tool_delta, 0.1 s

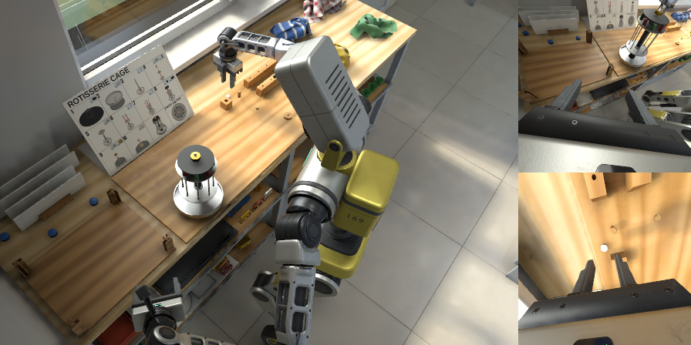R -46 1175 1280, 0 100 -1, 77 -1 -64, 36. L -181 1024 374, -22 57 79, 96 0 26, 80. Base. Camera 1276, 5 81 58, 100 -7 0

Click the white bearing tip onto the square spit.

R500499506501501499500 L500500500 B500500500
